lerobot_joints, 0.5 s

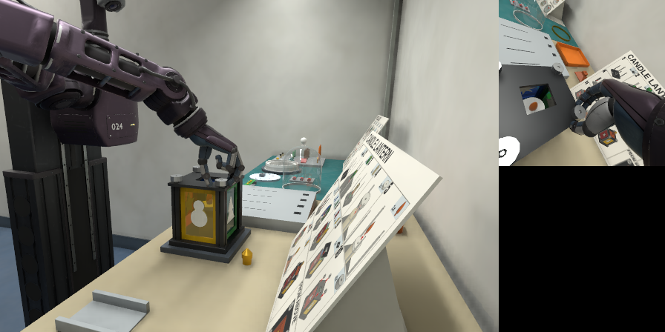R joints 119 60 -128 124 71 -37 40, 460 -153 133, 1 5 -100, 84 55 3, 27, tips 11 19 104, 20 58 106, 6 59 105, -8 35 50, -18 33 46. Torso joints 640. Base. Camera 691 -719 287, -28 94 -20, 96 29 2
{"j1.pos": 118.5, "j2.pos": 60.3, "j3.pos": -128.4, "j4.pos": 124.1, "j5.pos": 70.7, "j6.pos": -37.4, "j7.pos": 40.3, "grip.pos": 34, "thumb_x.pos": 11.4, "thumb_y.pos": 18.8, "thumb_z.pos": 104.3, "index_x.pos": 20.1, "index_y.pos": 58.4, "index_z.pos": 105.7, "middle_x.pos": 5.6, "middle_y.pos": 59.1, "middle_z.pos": 105.4, "ring_x.pos": -8.3, "ring_y.pos": 35.0, "ring_z.pos": 49.9, "little_x.pos": -17.9, "little_y.pos": 32.8, "little_z.pos": 46.0, "t1.pos": 639.8, "forward.pos": 0.0, "left.pos": 0.0, "turn_left.pos": 0.0}

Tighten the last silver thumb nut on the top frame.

{"j1.pos": 103.7, "j2.pos": 62.5, "j3.pos": -111.1, "j4.pos": 111.2, "j5.pos": 111.0, "j6.pos": -41.8, "j7.pos": -28.4, "grip.pos": 34, "thumb_x.pos": 12.4, "thumb_y.pos": 18.9, "thumb_z.pos": 104.3, "index_x.pos": 20.1, "index_y.pos": 59.4, "index_z.pos": 105.7, "middle_x.pos": 5.7, "middle_y.pos": 58.6, "middle_z.pos": 105.4, "ring_x.pos": -8.3, "ring_y.pos": 35.0, "ring_z.pos": 52.9, "little_x.pos": -18.0, "little_y.pos": 32.8, "little_z.pos": 48.3, "t1.pos": 642.7, "forward.pos": 0.0, "left.pos": 0.1, "turn_left.pos": 0.0}
